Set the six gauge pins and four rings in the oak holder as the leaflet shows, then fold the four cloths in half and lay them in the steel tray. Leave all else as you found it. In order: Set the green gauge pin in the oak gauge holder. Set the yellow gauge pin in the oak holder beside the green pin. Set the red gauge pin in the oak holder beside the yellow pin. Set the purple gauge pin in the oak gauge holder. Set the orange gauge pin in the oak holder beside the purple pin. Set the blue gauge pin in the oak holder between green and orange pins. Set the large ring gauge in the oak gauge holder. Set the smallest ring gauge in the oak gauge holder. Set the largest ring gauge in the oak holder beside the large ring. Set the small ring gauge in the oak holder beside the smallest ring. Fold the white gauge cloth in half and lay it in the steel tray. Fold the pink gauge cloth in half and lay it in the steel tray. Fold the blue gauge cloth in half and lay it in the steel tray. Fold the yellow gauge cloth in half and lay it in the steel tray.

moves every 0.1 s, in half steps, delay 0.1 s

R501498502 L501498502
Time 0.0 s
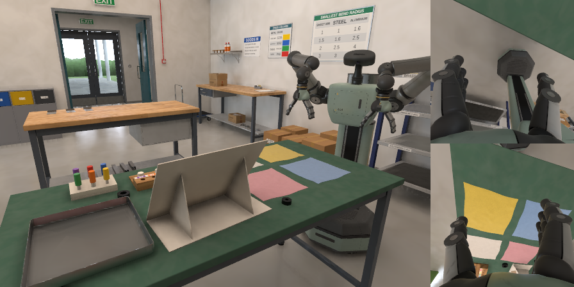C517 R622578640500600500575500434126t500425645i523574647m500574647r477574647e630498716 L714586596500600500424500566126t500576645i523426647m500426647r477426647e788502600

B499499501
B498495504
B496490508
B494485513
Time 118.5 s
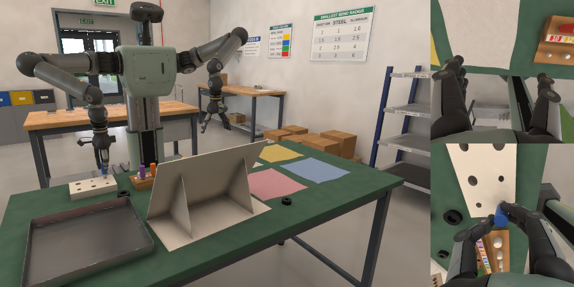C517 R374612525499600499448500586017t500481644i523506646m500516647r477578645e311504532 L498586590500600500414500449126t500576645i523426647m500426647r477426647e530470642

R499478504
R499476504
R501474502
R501476502
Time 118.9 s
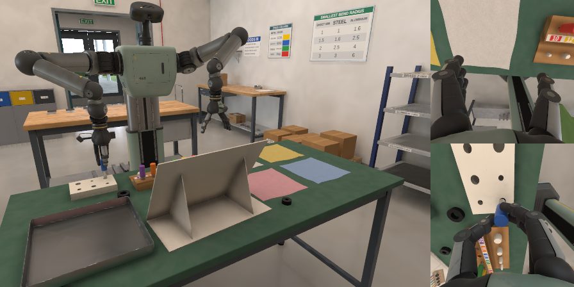C517 R374607526500600499448500586017t500481644i523505646m500516647r477578645e310503532 L498586590500600500414500449126t500576645i523426647m500426647r477426647e530470642

R499478502
R503480503
R510480506
R521480509
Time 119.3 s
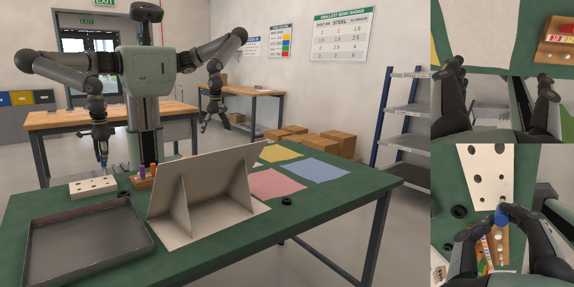C517 R375603526500600499448500586017t500481644i523504646m500516647r477578645e309501533 L498586590500600500414500449126t500576645i523426647m500426647r477426647e530470642

R532480512t500510497i500496498m500490496
R546484514
R555488518e557490474
R562492520e569488472
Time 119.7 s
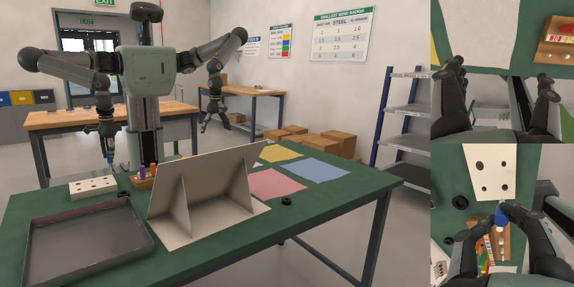C517 R383600528499600499448500586017t500481645i523505646m500516647r477578645e315499530 L498586590500600500414500449126t500576645i523426647m500426647r477426647e530470641

R570494522e577492472
R573496523e580498475
R575498523e588498480
R577498522
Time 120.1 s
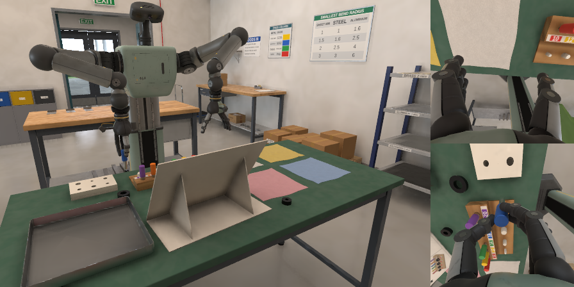C517 R398599532499600499448500586017t500481645i523505646m500516647r477578645e331498524 L498586590500600500414500449126t500576645i523426647m500426647r477426647e530470642

R576498520
R572498519500500500500
R567498519
R560498514
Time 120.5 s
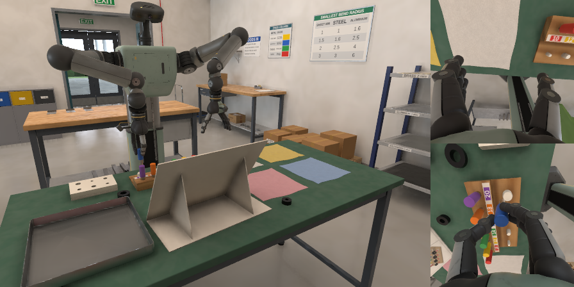C517 R415599536499600499448500586017t500481645i523505646m500516647r477578645e350498521 L498586590500600500414500449126t500576645i523426647m500426647r477426647e530470642

R555498512
R548498509500500500500
R541498507
R540500503e550492509
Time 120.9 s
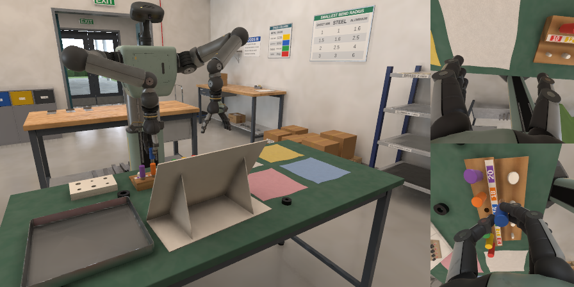C517 R427599538498600499448500586017t500481645i523505646m500516647r477578645e363499522 L498586591500600500414500449126t500576645i523426647m500426647r477426647e530470642

R538504502e553480512
R535504499498500501500i500497499m500489496e544482510
R529504492
R520504488
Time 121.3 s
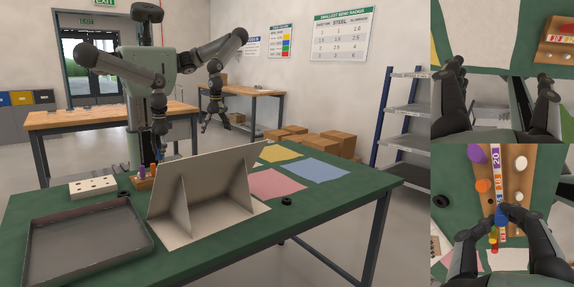C517 R436601538498600498449500586017t500481645i523505646m500516647r477578645e373496524 L499586591500600500414500449126t500576645i523426647m500426647r477426647e530470642

R512504484
R508506483
R508506485
R507504488
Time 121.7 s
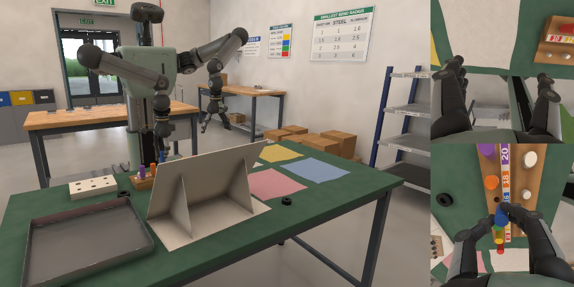C517 R439602534498600498448500586017t500481645i523505646m500516647r477578645e376497525 L498586591500600500414500449126t500576645i523426647m500426647r477426647e530470642

R506504490
R504504493
R501500496
R499498498
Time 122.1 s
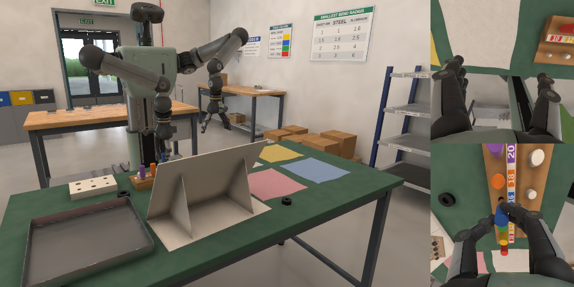C517 R441603532498600498448500586017t500481645i523505646m500516647r477578645e378498525 L499586591500600500414500449126t500576645i523426647m500426647r477426647e530470642

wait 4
R496498501
hold
R496498501
hold
hold
R498500501
hold
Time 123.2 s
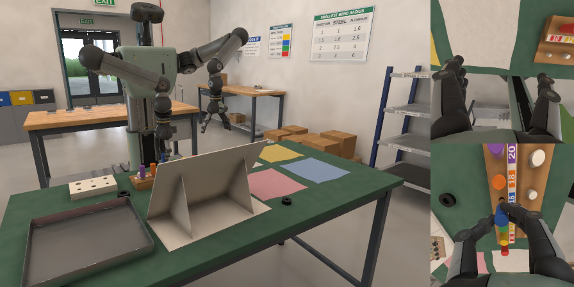C517 R441604531498600498448500586017t500481645i523505646m500516647r477578645e377498525 L499586591500600500414500449126t500576645i523426647m500426647r477426647e530470642

R496502499
R496504499
Rt500509497m500488495
R498500501
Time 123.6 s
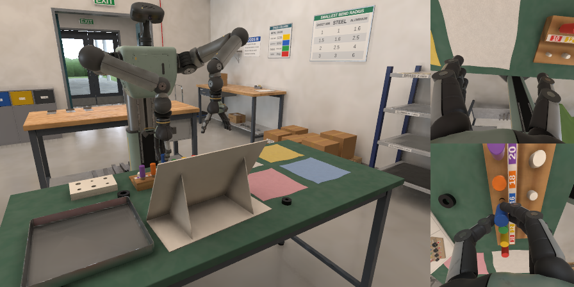C517 R441605531498600498449500586017t500481645i523505646m500516647r477578645e377498525 L499586591500600500414500449126t500576645i523426647m500426647r477426647e530470642

R498500501
hold
hold
hold
hold
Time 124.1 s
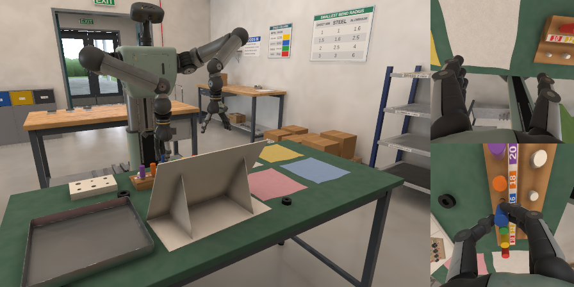C517 R441605531498600498448500586017t500481645i523505646m500516647r477578645e377499525 L499586591500600500414500449126t500576645i523426647m500426647r477426647e530470642

R496500501
R496502501
R497504503
R499504502
R498504501
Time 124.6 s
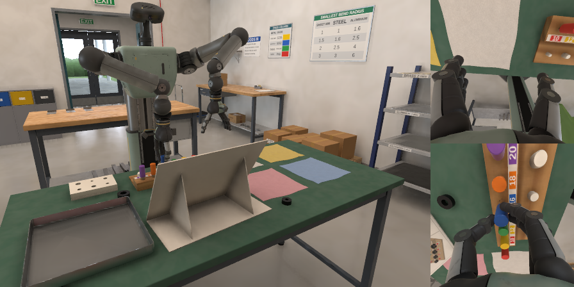C517 R440606531498600498448500586017t500481645i523505646m500516647r477578645e378499525 L499586591500600500414500449126t500576645i523426647m500426647r477426647e530470642

R498506501
R498506501
R499506502
R499506502
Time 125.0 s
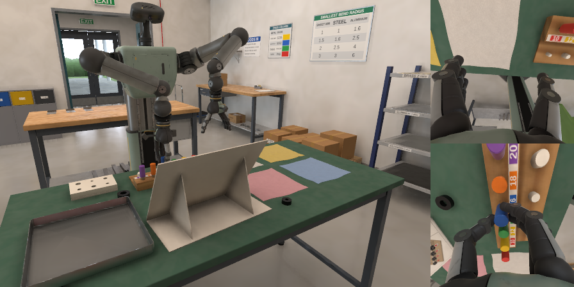C517 R440608531498600498448500586017t500481645i523505646m500516647r477578645e378501525 L499586591500600500414500449126t500576645i523426647m500426647r477426647e530470642

R496508501
R496510501
R498510501
R498510501
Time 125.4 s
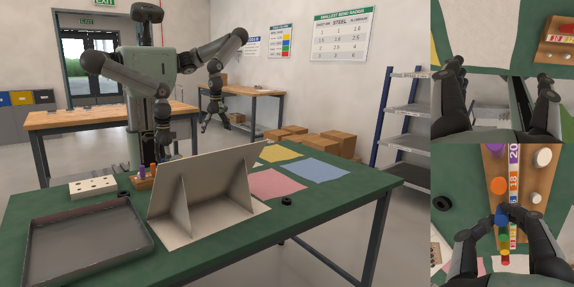C517 R440610531498600498448500586017t500481645i523505646m500516647r477578645e378502525 L499586591500600500414500449126t500576645i523426647m500426647r477426647e530470642

R499510502
R499508502
R498504501
R498502501
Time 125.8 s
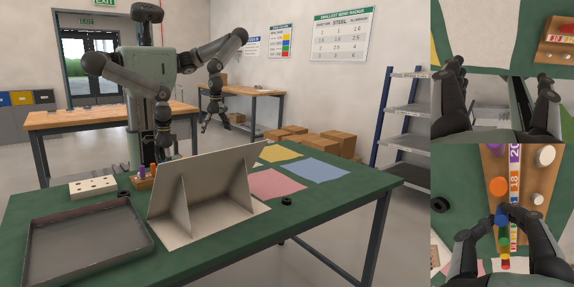C517 R440613531498600498449500586017t500481645i523505646m500516647r477578645e379504525 L499586591500600500414500449126t500576645i523426647m500426647r477426647e530470642

hold
hold
Rt500506499i500501500m500491497
Rt500494503i500513505m500506502r500499500
Rt500467506i500534507m500533505r500497501
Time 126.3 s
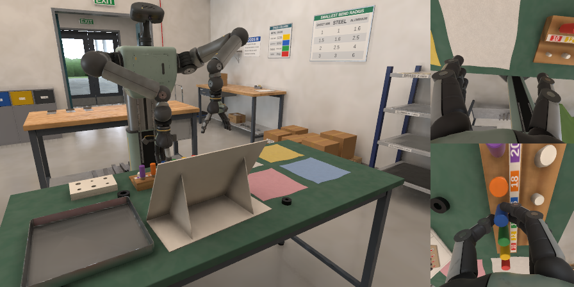C517 R440613531498600498448500586018t500481645i523506646m500516647r477578645e379504525 L499586591500600500414500449126t500576645i523426647m500426647r477426647e530470642

Rt500451502i500557502m500548503r500497501
Rt500454498i500546499m500547498
Rt500469495r500498501
Ri500520494m500515495
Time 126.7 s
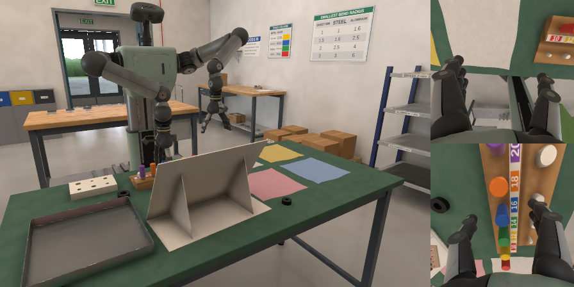C517 R440613531498600498448500586109t500437649i523558651m500564650r477575646e379504525 L499586591500600500414500449126t500576645i523426647m500426647r477426647e530470642

Rt500492497i500513496
Rt500494498
hold
Rt500498499m500501500
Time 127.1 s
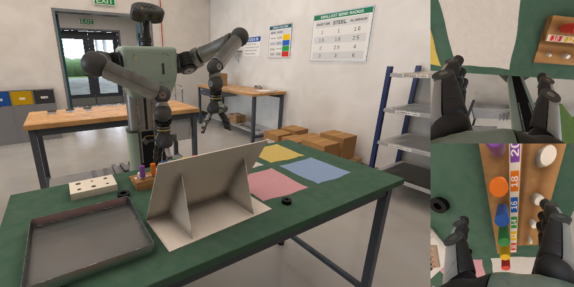C517 R440613531498600498448500586126t500426646i523573647m500573646r477574647e379504525 L499586591500600500414500449126t500576645i523426647m500426647r477426647e530470642

hold
hold
R497494503t500502500i500498500m500497500r500497500
R497488503t500503501i500499500m500498501r500498500
R498480501t500501500m500499500r500500499
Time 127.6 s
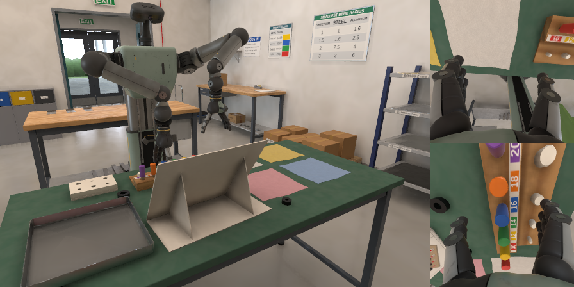C517 R440613531498600498448500586126t500425645i523573647m500573647r477573647e379504525 L499586591500600500414500449126t500576645i523426647m500426647r477426647e530470642

R498474501t500503500i500497500m500497500r500498500
R496472501t500504500i500496500m500496500r500496500
R496472501m500496500r500495500
R495474497t500503499i500496499m500496499r500496499
